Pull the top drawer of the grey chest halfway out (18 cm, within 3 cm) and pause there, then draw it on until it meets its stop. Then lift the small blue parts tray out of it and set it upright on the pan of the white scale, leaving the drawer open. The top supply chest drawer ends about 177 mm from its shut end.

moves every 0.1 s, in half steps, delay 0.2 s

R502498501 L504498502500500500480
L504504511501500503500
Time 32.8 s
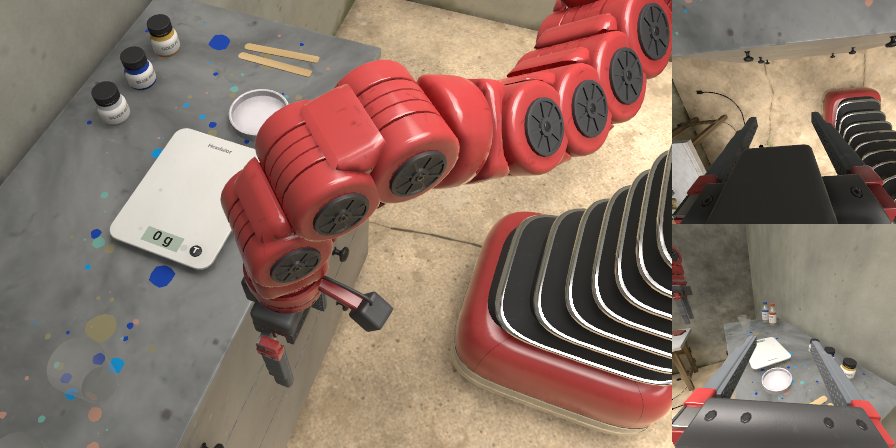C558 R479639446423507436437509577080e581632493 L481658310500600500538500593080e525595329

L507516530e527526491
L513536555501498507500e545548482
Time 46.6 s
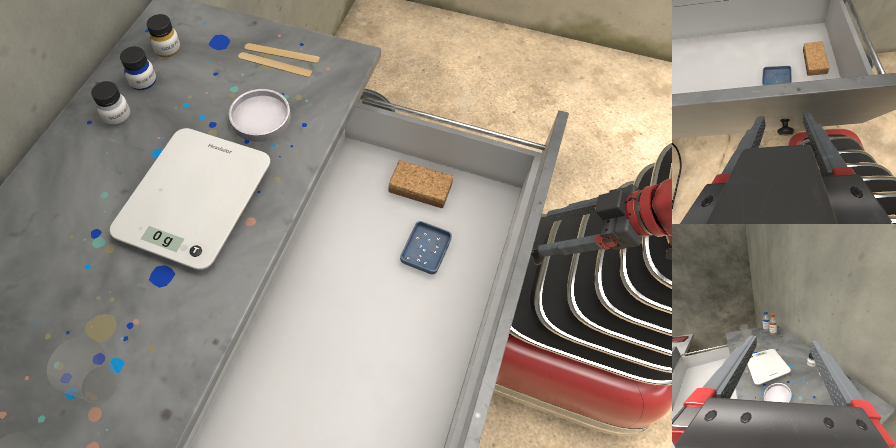C558 R479619446423507436437509577080e581612493 L571710373438575525538500593056e641619346

L510414498504506513500
L504400506510512521500
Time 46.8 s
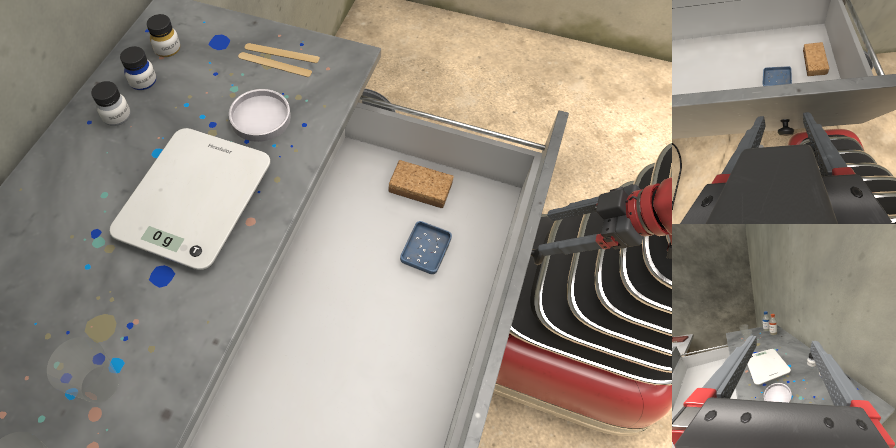C558 R479619446423507436437509577080e581612493 L571709373438574525538500593056e641619346

L486406524513520524500
L464422540512528521500
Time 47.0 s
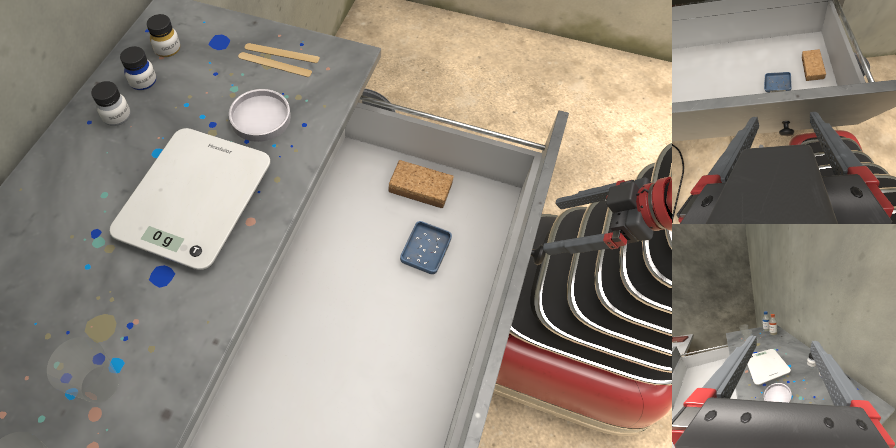C558 R479619446423507436437509577080e581612493 L571702372436572527539500592080e643614343

L435452555502534510500
L421482559492538494500
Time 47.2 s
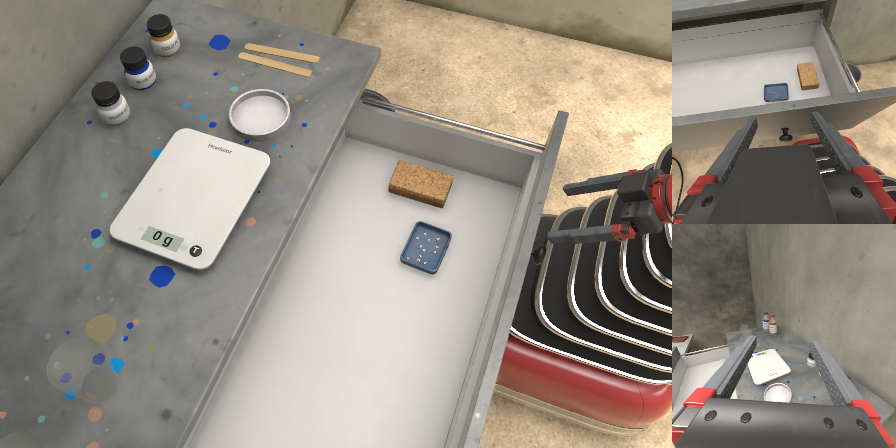C558 R479619446423507436437509577080e581612493 L572696373434569531543500590080e644609340

L417504559482536482500
L420516558476534477500
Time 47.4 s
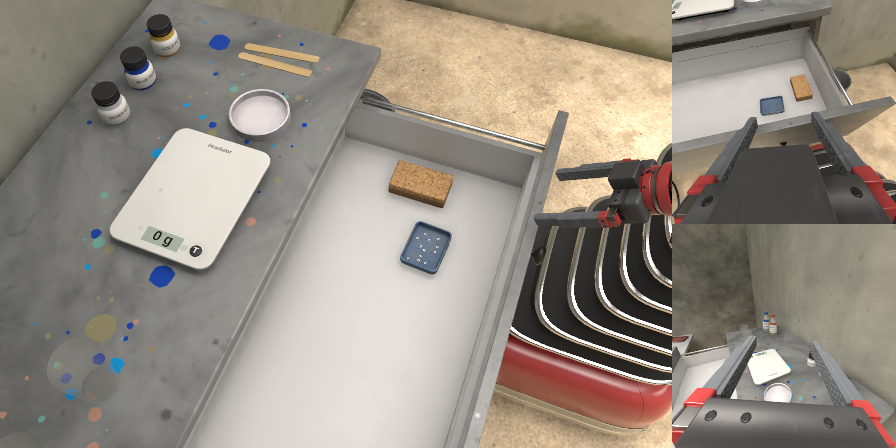C558 R479619446423507436437509577080e581612493 L567691377434565538551500586080e640608336

L427522553470532474500
L430526546468532475500
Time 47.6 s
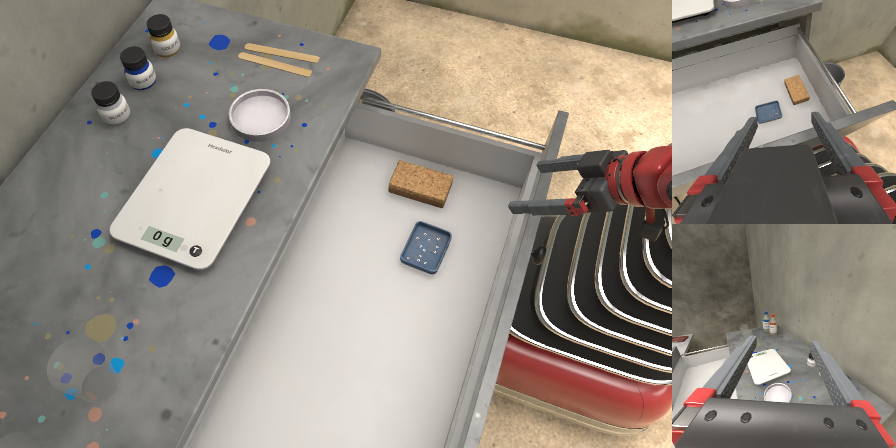C558 R479619446423507436437509577080e581612493 L560691382441569542559501580080e629608333

L437526540467532477500e344516512
L442526536466532479500e360524526
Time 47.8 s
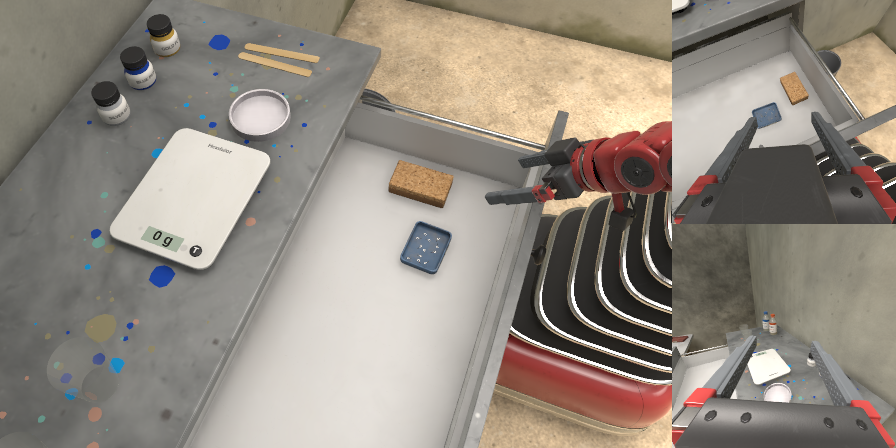C558 R479619446423507436437509577080e581612493 L553693387450576542566503575080e616609332

L451526531467534481500e381530537
L457524528467536481500e395534546
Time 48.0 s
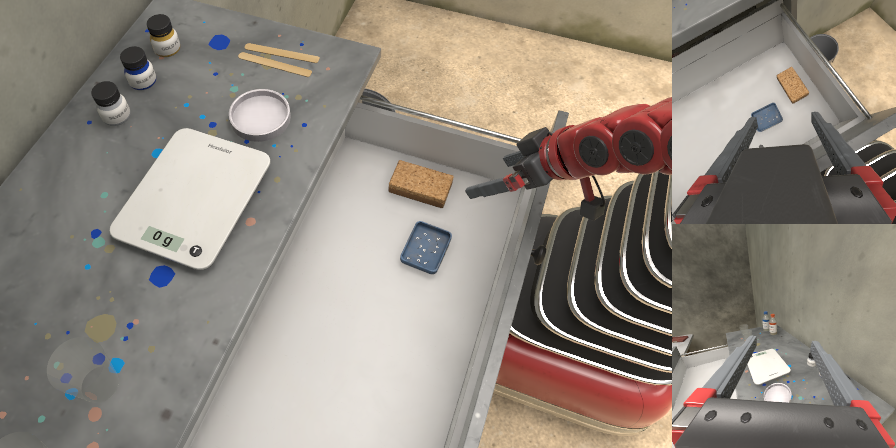C558 R479619446423507436437509577080e581612493 L547696391461584538575505566080e602610332

L464524522469538482500e401532547
L469524518469538482500e401524547
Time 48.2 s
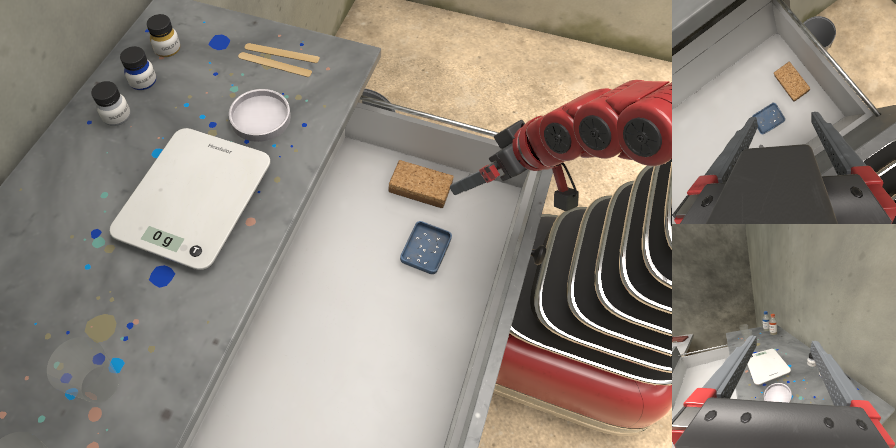C558 R479619446423507436437509577080e581612493 L543698393469589533581507559080e592612335

L473524513470538485500e401518547
L477524506469538487500
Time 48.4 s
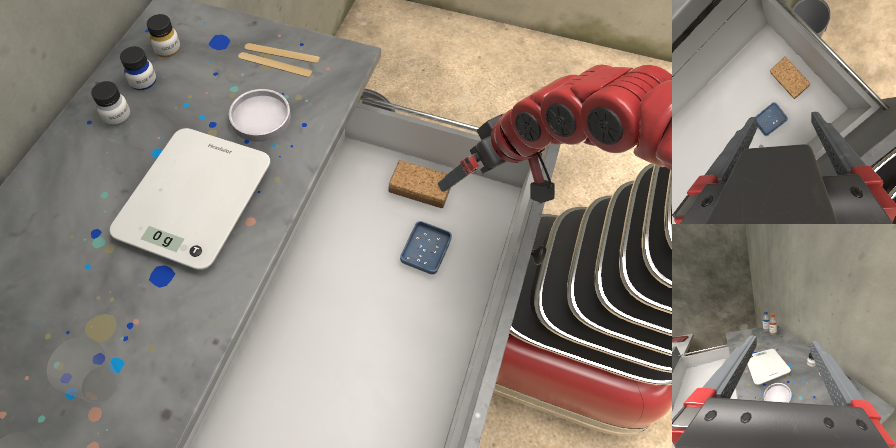C558 R479619446423507436437509577080e581611493 L539701395476593528587507549080e585615338

L479524505470540489500
L484524501470540489500
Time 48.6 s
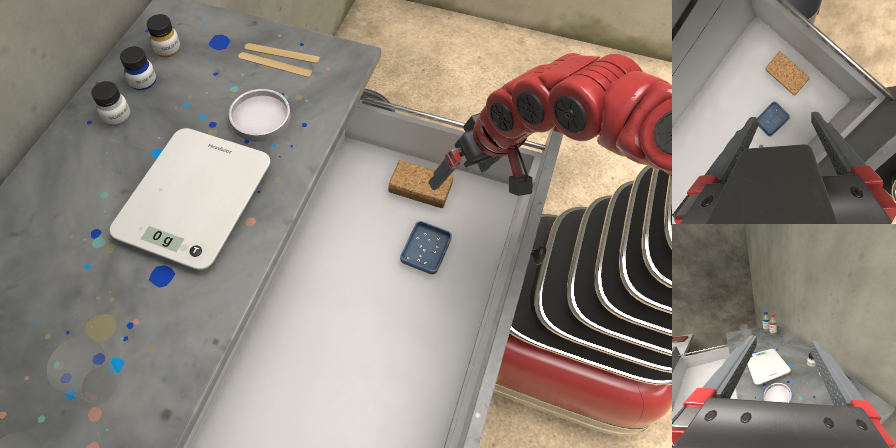C558 R479619446423507436437509577080e581612493 L537703396483596523592507539080e577616342

L487526496469540491500
L487524494470540492500
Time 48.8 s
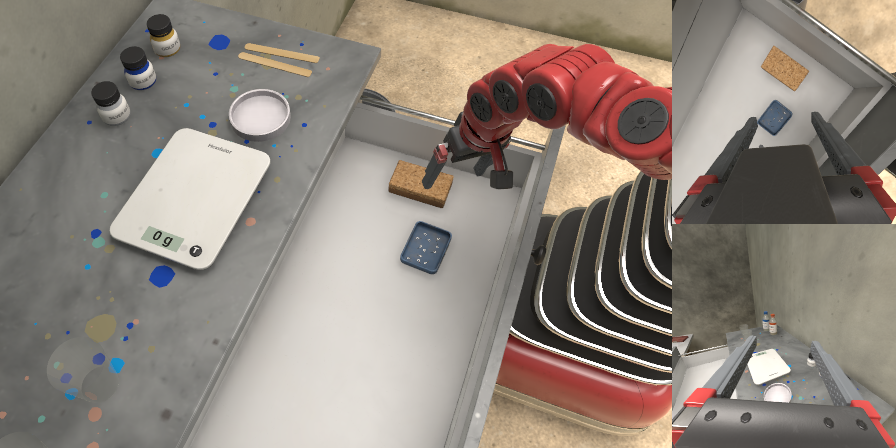C558 R479619446423507436437509577080e581611493 L535705396488598516596507528080e570617346

L494526490470542494500
L492524489471542495500
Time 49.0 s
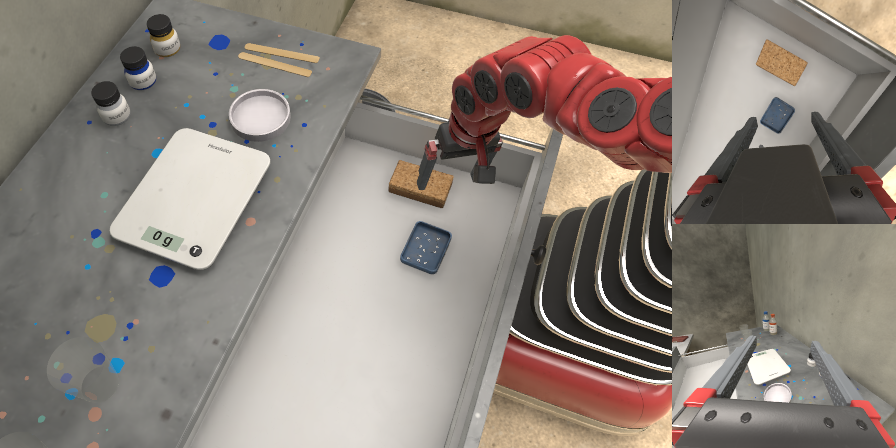C558 R479619446423507436437509577080e581611493 L534707396491599511598506519080e564618350

L494526486470542496500
L493528487470542498500
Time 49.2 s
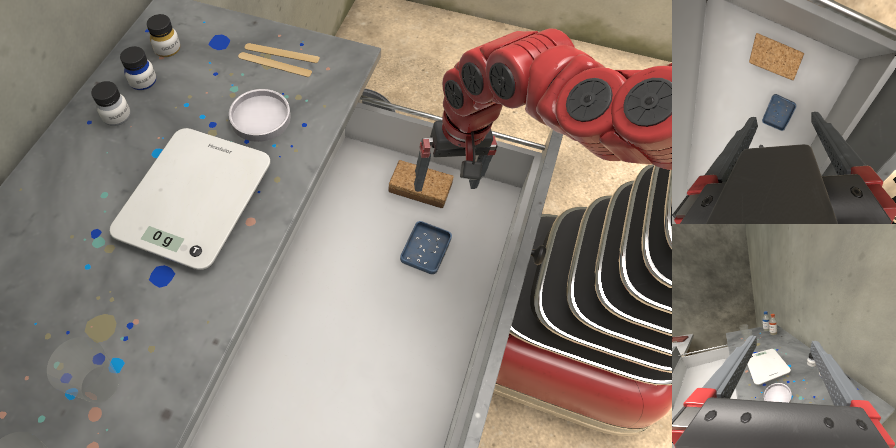C558 R479619446423507436437509577080e581611493 L533709396494600504600505507080e560619354

L492532485470542501500
L491536482470542503500
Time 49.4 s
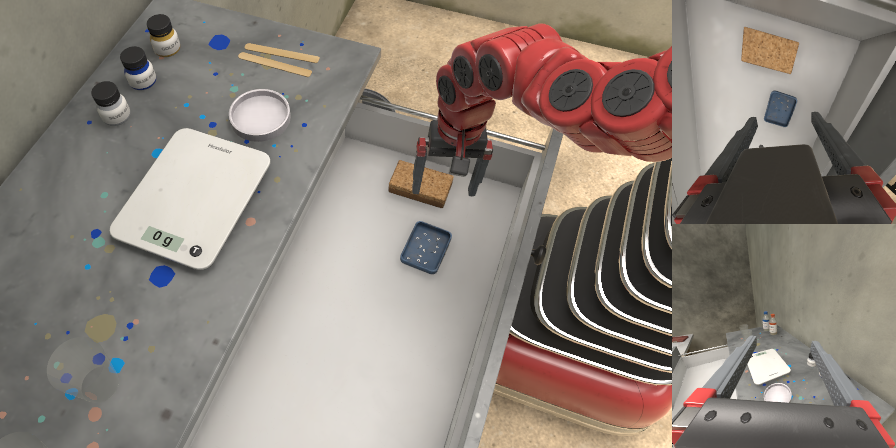C558 R479619446423507436437509577080e581611493 L533712394496600495600504492080e557620357

L490542484471540504500
L487550482472538506500
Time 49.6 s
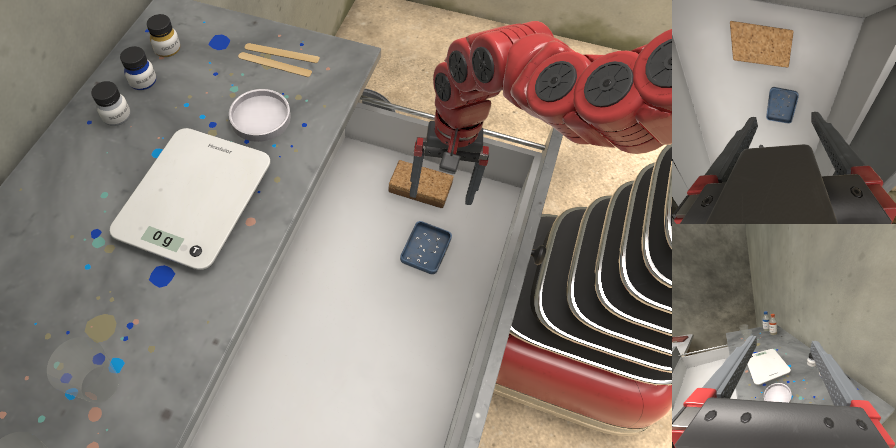C558 R479619446423507436437509577080e581611493 L532715393495599487598503480080e555622362

L487558482478532505500
L489558481482524505500
